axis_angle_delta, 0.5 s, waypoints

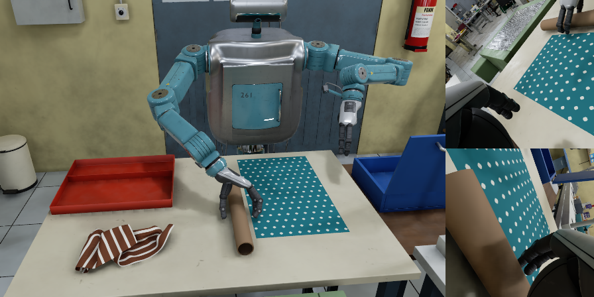R 672 -132 25, 43 0 -90, -1 100 0, 74, tips 15 2 125, 21 90 125, 4 91 125. L 477 226 133, 0 0 -100, -95 31 0, 96, tips 15 12 123, 21 -106 124, 4 -106 125. Base. Camera 1539 -237 685, -89 6 -46, 8 100 -2

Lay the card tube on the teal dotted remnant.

right position: 0.0 0.0 0.1; rotation: -0.99 0.09 0.07 0.2; gripper: 3.7; thumb: 0.0 1.9 0.0; index: 0.0 -1.8 0.0; middle: 0.0 -2.1 0.0
left position: 0.0 0.0 0.0
base: 0.0 0.0 0.0
